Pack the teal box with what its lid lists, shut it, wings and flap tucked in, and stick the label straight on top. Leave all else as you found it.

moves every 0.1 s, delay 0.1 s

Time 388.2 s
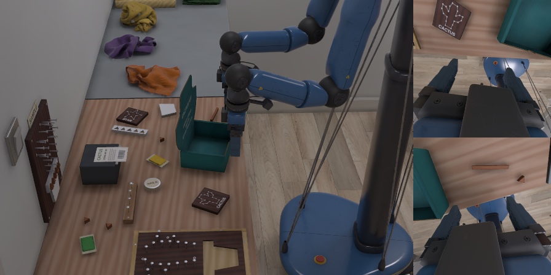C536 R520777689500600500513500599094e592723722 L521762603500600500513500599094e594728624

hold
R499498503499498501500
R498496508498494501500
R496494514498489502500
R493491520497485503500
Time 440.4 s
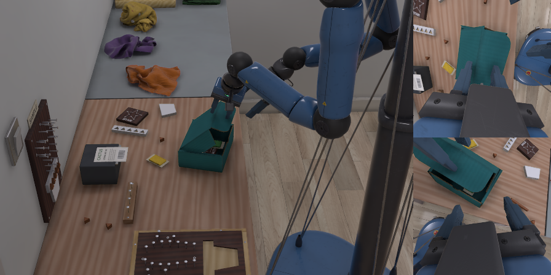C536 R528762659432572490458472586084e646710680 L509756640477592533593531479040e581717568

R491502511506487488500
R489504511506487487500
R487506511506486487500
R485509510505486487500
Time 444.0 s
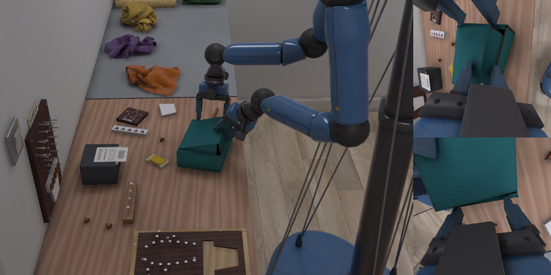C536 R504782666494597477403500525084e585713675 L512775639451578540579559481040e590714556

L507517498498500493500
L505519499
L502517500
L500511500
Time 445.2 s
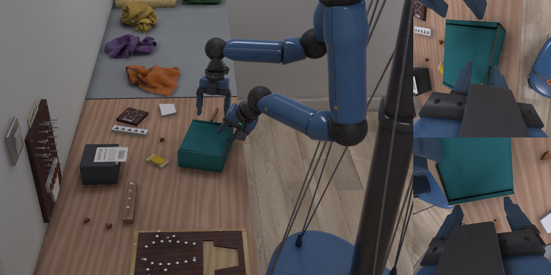C536 R504776667495597478403500524084e587713675 L514777639459582538584551480040e589714556

hold
hold
hold
R498492497501500500494 L495490499499498503494
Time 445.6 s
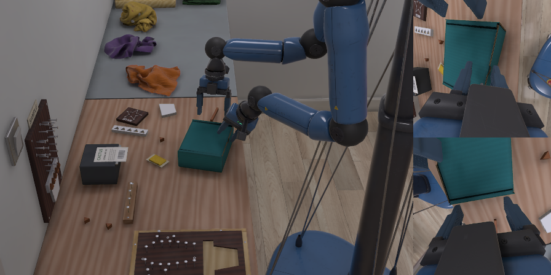C536 R504776667495597478403500524084e587713675 L514777639459583538584551480040e589714556

R496483494503500500500 L488480497499496506500
R489483486504500499500 L473477492498494509500
R484488480505500499500 L457481488498492513500
R483494480504500499500 L447488486498491514494
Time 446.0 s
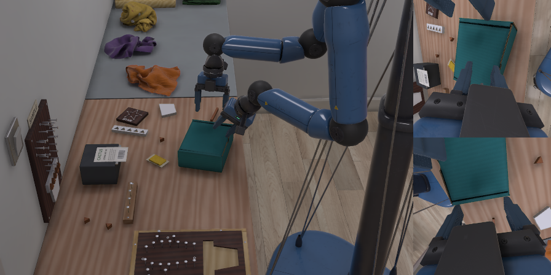C536 R501770663496598483403500524078e582712673 L506769637447578534579560485034e589715558

R487500485503500499494 L445496485497490514500
R493501493 L445501485497490514494
R498500498500500500494 L447505484497491514500
L448507484498491513500
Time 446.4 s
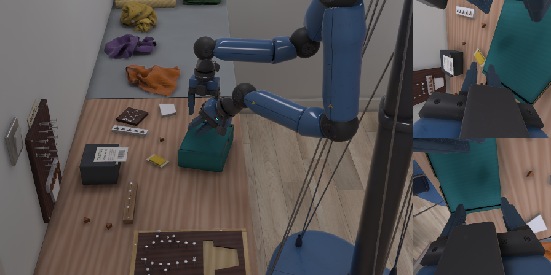C536 R496770658497599487403500524072e578710671 L484767631430568524568573492022e584716565

R501500500500500500494 L449509484498491512500
L449510483497491512500
R500500500500500500494 L449510483498491511500
L452509483498492510500
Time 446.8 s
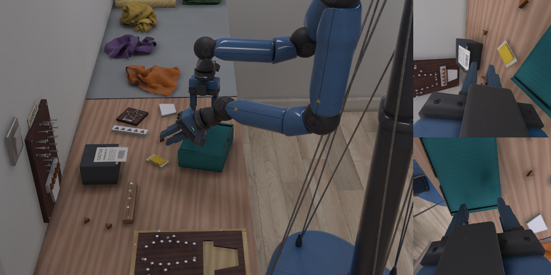C536 R496770658497599487403500524060e578710671 L462771624417554511554584497022e574717574

R500500500500500500494 L456507484498493509500
L466504487498495507500
R501500500500500500494 L477501491499496505500
L490500496
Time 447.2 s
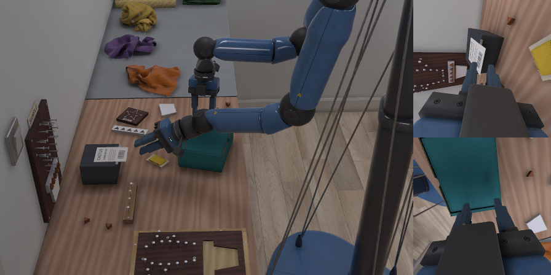C536 R496770658497599487403500524048e578710671 L442774618410543501543590500022e559715582

R501499500500500500494 L498500498
hold
R500500500500500500494 L500500500
hold
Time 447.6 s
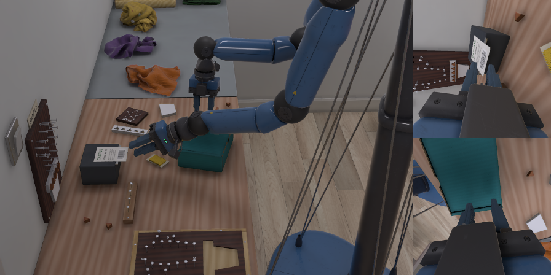C536 R496770658497599487403500524030e578710671 L440774616409541499541591500022e556714583

R500500500500500500494
hold
L499501500
L494503500
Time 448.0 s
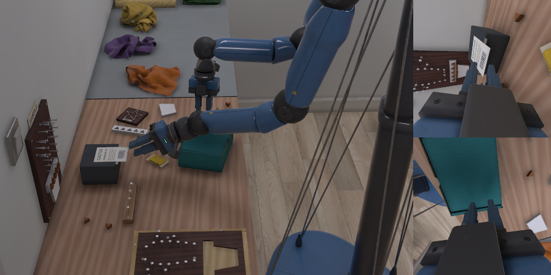C536 R496770658497599487403500524024e578710671 L440774617409541499541591500022e556714583

L489506501
L487506501
L486505501
L486503500
